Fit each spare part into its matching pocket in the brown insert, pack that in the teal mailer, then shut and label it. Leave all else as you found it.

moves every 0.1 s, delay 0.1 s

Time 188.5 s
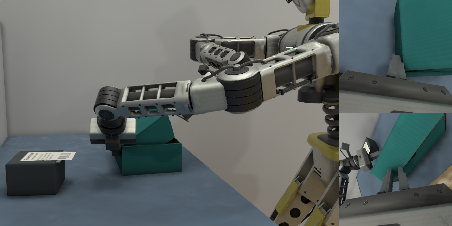C509 R509549532425563482527555579014e529501609 L465570514497571571600501504000e536521458

R487515497500500500500
R487513497501500498500
R488513497501500495500
R492515498502500492500
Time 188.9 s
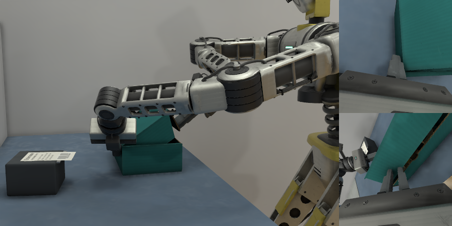C509 R504555531426564482527554580014e529504609 L465570515497571571600501504000e536521458

R497517500503500490500
R503518501504500486500
R507516502504500484500
R513504503502500489500e500497500
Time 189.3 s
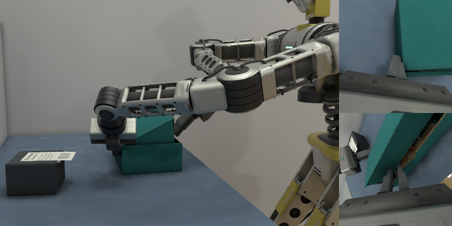C509 R504561531437576485535545582014e529506609 L465570515497571571600501504000e536521458

R517490504e500491501
R514476504e500485501
R508470502500500499500
R502479501
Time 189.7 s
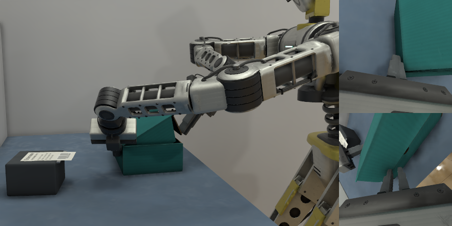C509 R510556532442580486538542582014e529501610 L465570515497571571600500504000e536521458

R500492500
hold
hold
R506493501
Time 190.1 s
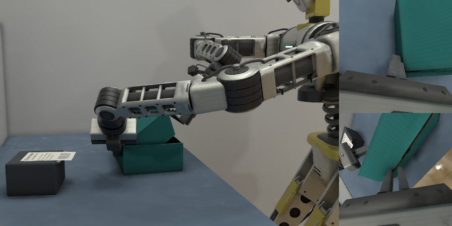C509 R510552532443581486539542582014e529500611 L466570515497571571600500504000e536521458

R512487503
R515484504
R516484504
R518482504
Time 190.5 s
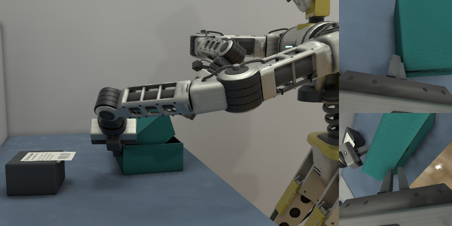C509 R516546534443581486539542582014e529497611 L466570515497571571600500503000e536521458

R521481505
R521480505
R519482505e502486496
R512489503
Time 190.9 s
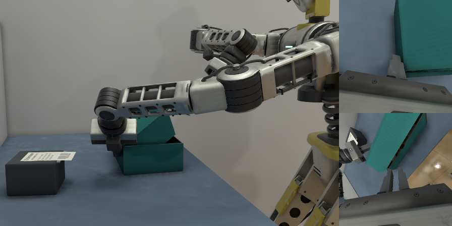C509 R524538536443581486539542582014e530492611 L466570515497571571600500503000e536521458

hold
hold
hold
hold
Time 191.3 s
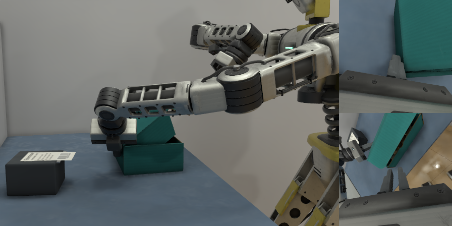C509 R526537536443581486539542582014e530491611 L466570515497571571600500503000e536521458

R494500499500500503500
R488500498499500506500
R485500497499500507500
R485500498498499507500
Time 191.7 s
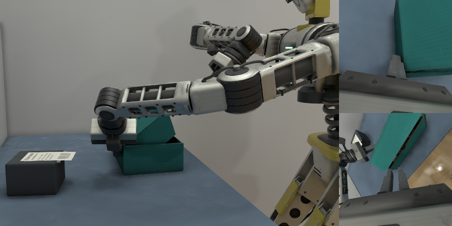C509 R521537535437576485535546582014e530491611 L466570515497571571600500503000e536521458

R485501498498499507500
R486501498498499506500
R491500498499500504500
hold
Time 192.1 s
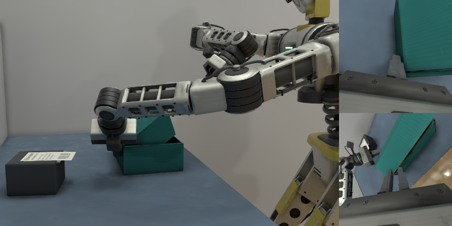C509 R516537534432571483531550581014e530492612 L466570515497571571600500503000e536521458

hold
hold
R494506499
R488512497
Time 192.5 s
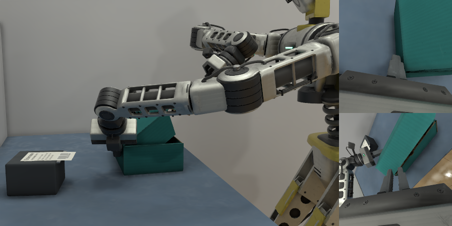C509 R515538534431571483531550581014e530492612 L466570515497571571600500503000e536521458

R486515497
R488513497
R492508498
hold
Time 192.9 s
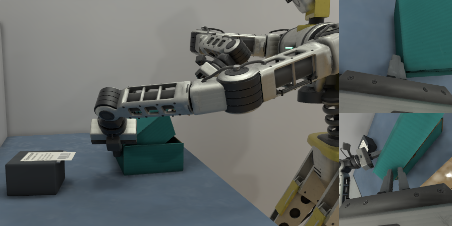C509 R510543533431571483531550581014e530495612 L466570515497571571600500503000e536521458

hold
hold
R499506500 L499500499500499500500
R497511499 L499500498500497500500
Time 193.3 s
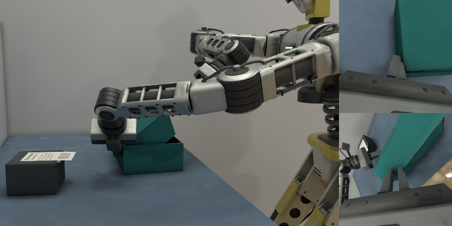C509 R510544533431571483531550581014e530496612 L465570515497571571600500504000e536521458

R496514499
R496513499e500504498
R498509499 Le498497500
L499500500
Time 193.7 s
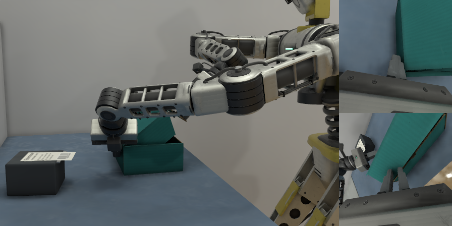C509 R509549532431571483531550581014e529498611 L465570514495571571600500506000e537522456

hold
hold
hold
hold
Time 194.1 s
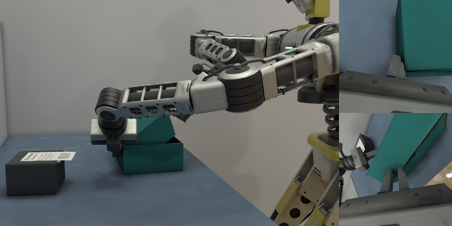C509 R509549532431571483531550581014e529498611 L465570514495571571600500506000e536521457

R498506500
R495512499
R491515498
R489514497500500499500
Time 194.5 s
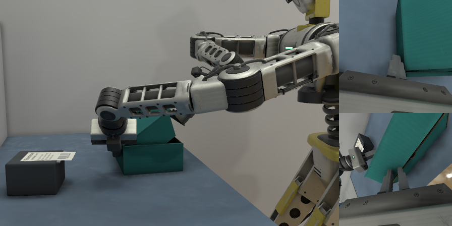C509 R507552532431571483531550581014e529500611 L465570514495571571600500506000e536521457

R488512497501500496500
R489512498502500492500
R494514499502500492500
R501517500502500494500
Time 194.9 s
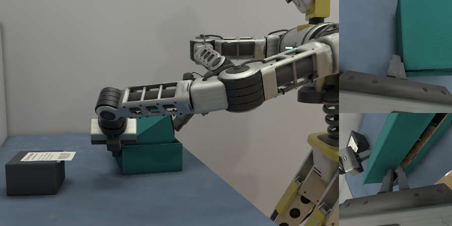C509 R503558531437576484535545582014e529502610 L465570514495571571600500506000e536521457

R506517502501500495500
R510512502501500495500
R514500504501500496500
R516488504
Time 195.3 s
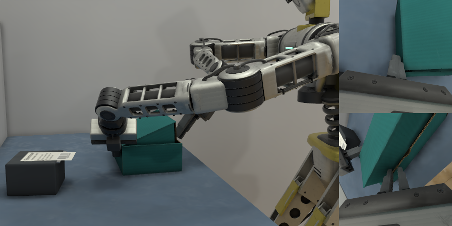C509 R508561532443581485538542583014e529504610 L465570514496571571600500506000e536521457

R512476503
R507471501e500481501 Le500500500
R502480501
hold
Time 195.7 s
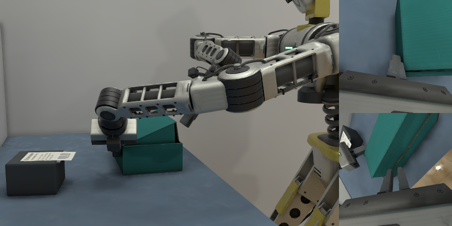C509 R511552533443581485538541583014e529498611 L465570514496571571600500506000e536521457

R500500500
L500500500
R500497500
R499486500
R496475500
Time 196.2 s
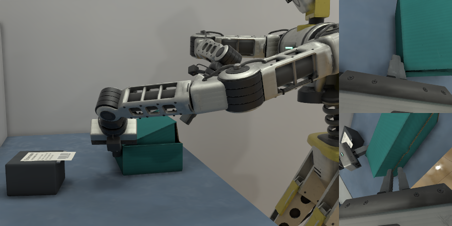C509 R510550533443581485538541583014e529497612 L465570515496571571600500506000e536521457

R484478499
R472489498
R465499498
R464504498
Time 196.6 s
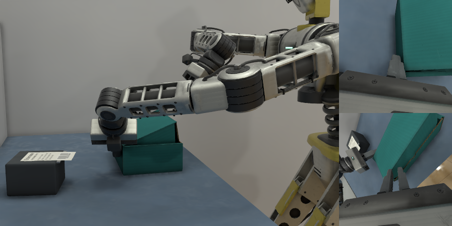C509 R500544532443581486538541583014e530495612 L465570515495571571600500506000e536521457

R467509499
R472513499e499506496
R486518500e499508497
R500523501e499511500
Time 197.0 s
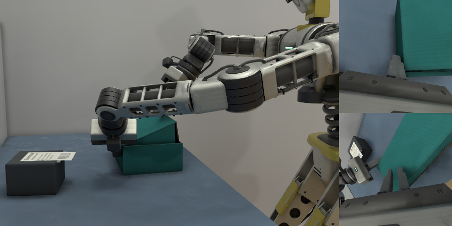C509 R489549532443581486538541583014e529498611 L465570514495571571600500506000e536520457

R506526502e500512500
R505526501
R502522501
R501518501
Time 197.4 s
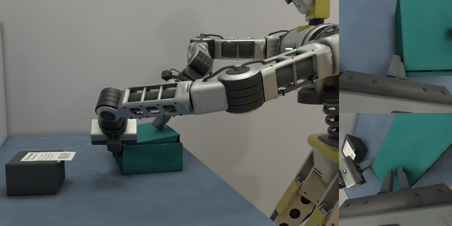C509 R491559532443581485538541583014e529503611 L465570515496571571600500506000e536521456

R500511500
hold
hold
R500490501 L494495493500498499500
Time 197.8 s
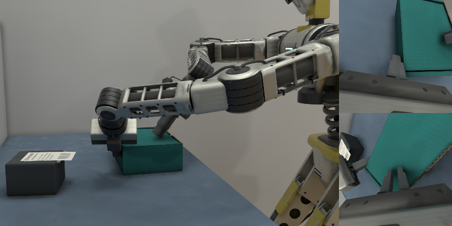C509 R491561532443581485537542583013e529504611 L465570514495571571600500506000e536521456

R499480502501500500505 L488491486501496497510
R495476506503499501500 L485491484502492496506
R492481511506497501505 L487497487502490494504
R488485516508497502500 L489500489502488493500
